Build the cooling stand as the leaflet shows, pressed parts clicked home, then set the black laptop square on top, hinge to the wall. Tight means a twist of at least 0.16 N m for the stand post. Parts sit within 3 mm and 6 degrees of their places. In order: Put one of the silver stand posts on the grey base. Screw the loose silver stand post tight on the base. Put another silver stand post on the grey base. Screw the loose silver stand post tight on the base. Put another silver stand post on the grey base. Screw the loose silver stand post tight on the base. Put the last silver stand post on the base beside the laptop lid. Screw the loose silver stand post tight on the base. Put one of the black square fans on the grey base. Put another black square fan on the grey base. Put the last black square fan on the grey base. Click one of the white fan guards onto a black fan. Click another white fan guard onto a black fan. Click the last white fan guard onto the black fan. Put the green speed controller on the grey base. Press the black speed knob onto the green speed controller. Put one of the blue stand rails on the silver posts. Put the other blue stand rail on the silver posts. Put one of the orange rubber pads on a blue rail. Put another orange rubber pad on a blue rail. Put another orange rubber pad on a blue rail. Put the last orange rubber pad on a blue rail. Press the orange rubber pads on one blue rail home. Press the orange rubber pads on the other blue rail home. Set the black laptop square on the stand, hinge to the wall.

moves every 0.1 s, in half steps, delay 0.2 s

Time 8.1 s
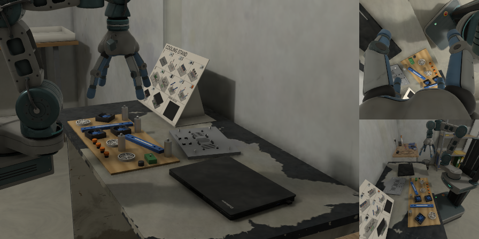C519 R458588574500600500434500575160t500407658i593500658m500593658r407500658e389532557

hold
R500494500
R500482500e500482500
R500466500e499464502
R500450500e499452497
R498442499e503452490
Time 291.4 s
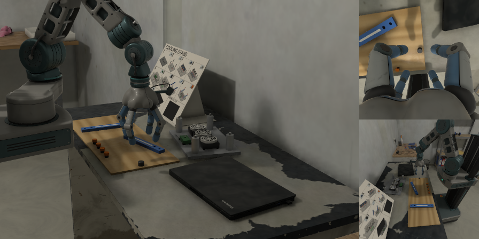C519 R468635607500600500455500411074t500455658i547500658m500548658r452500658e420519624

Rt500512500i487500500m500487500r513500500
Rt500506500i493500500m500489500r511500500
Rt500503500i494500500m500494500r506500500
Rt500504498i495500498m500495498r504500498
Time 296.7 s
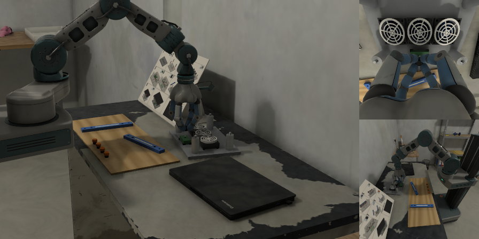C519 R505645656500600500451501413014t500483656i517500656m500517657r483500656e447538644

R500510500499500502500
R500510500
R502512501
R500512500
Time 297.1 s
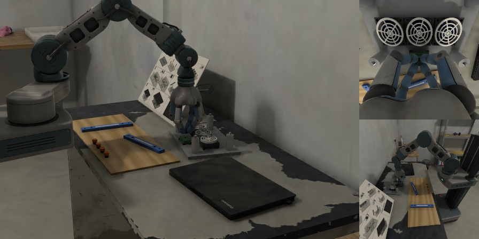C519 R505647656499600500450500413014t500483656i517500656m500517657r483500656e448539645

R500512500
R500512500
R500512500
R500512500
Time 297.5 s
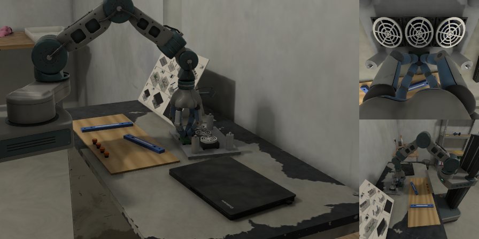C519 R505650656499600500450500413014t500483656i517500656m500517657r483500656e449540645

R500512500
R500512500
R500512500e497512501
R500500500e500500500
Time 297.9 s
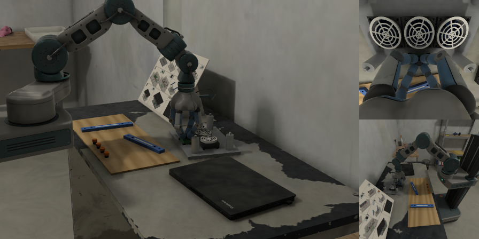C519 R505652656500600500450500413014t500484656i517500656m500517657r483500656e450541645

hold
hold
hold
hold
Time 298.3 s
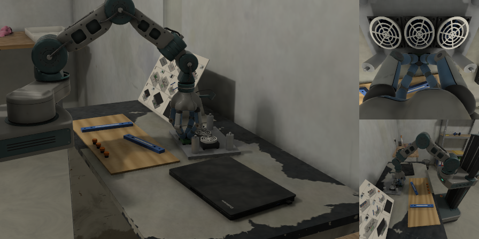C519 R505652656499600500451500413014t500483656i517500656m500517657r483500656e450541645

hold
Rt500505498i491500496m500490495r509500496
Rt500501500i497500499m500497499r503500499
Rt500499500i501500500m500501500r499500500
Rt500497500i503500500m500503500r497500500
Rt500495500i506500500m500506500r494500500
Rt500491500i509500500m500509500r491500500
Rt500493501i508500501m500509501
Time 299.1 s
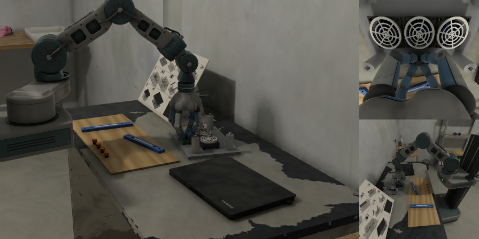C519 R505652656499600500450500413021t500480656i520500657m500520657r480500657e450541645

Ri507500501m500508501
Ri503500501
Ri501500500m500501500
R500496500m500499500r500500501
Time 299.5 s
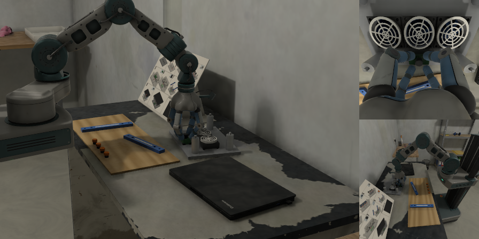C519 R505652656499600500450500413037t500473657i528500657m500529658r473500657e450541645

R500480500m500498500
R500460500
R497436501
R490426505500496500500
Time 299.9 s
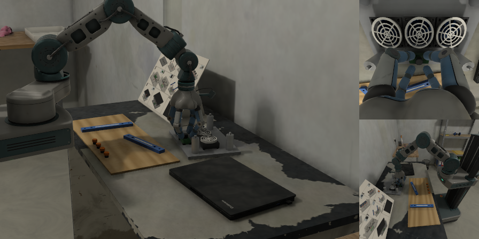C519 R505648656500600500450500413036t500473657i528500657m500528658r473500658e449539645

R475440513500490500500
R462466519500488500500
R465488518499490502500
R477496512499492502500
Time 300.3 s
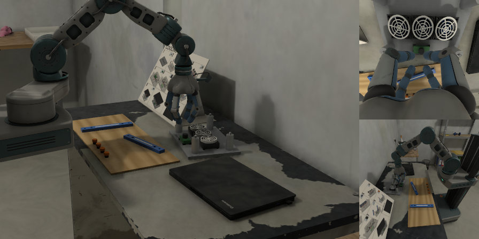C519 R500636658500600500455501411036t500473657i528500657m500528658r473500658e441531645

hold
R497500501
hold
hold
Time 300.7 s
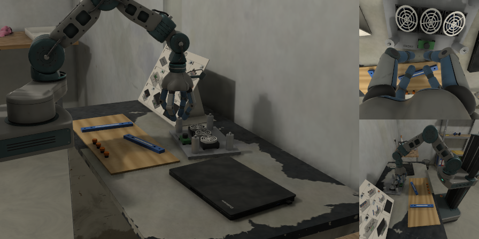C519 R497635660500600500459500409036t500473657i528500657m500528658r473500658e439530646

hold
Rt500495502i506500503m500504502r493500502
Rt500478506i531500506m500521506r475500506
Rt500458505i562500501m500545505r434500499
Rt500446499i584500482m500557499r423500488
Rt500457495i567500477m500547494r431500477
Rt500474494
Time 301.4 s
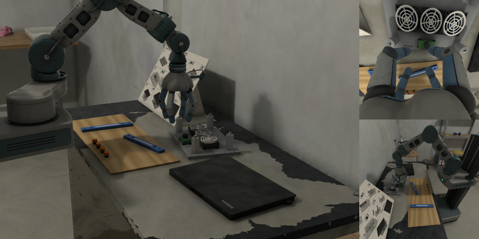C519 R497635660500600500458500409094t500442664i568500664m500556664r433500664e439530646

Ri516500488r481500486
Ri507500494r492500493
Rt500500499m500501500r495500496
R487500506500496500500t500512500i502500498m500488500
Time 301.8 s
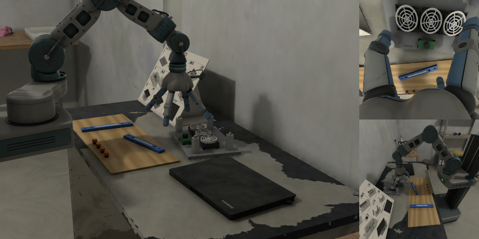C519 R497635660500600500458500409160t500407658i621500641m500592658r380500641e439530646

R465500518500488500500
R432500535500476500500t500512500m500489500
R401500552501466498500t500511500m500490499
R379500562498460499500t500511500m500489500
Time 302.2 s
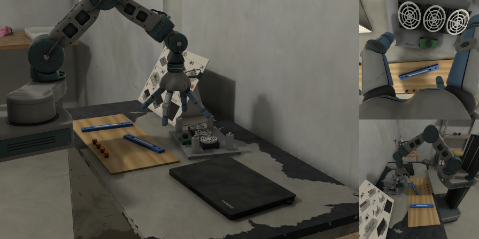C519 R492635662500600500464500407145t500418658i624500639m500582658r376500638e434528647

R372500566498456499500t500511500m500489500
R372500566500456500500t500511500m500489500e409486521
R372500564499456502500t500511500m500489500
R374500564499456502500t500511500m500489500
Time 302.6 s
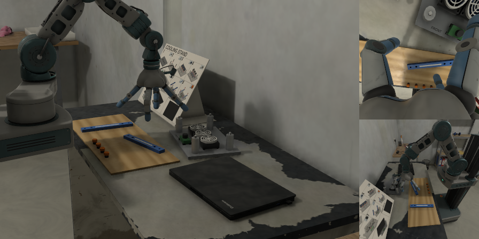C519 R468636675501600500493500400120t500432658i624500638m500570658r376500638e415523652

R378500564500458500500t500511500m500489500
R391502557500462500500t500512500m500489500
R407500546499468502500t500512500m500488500
R435500533499478502500t500512500m500488500
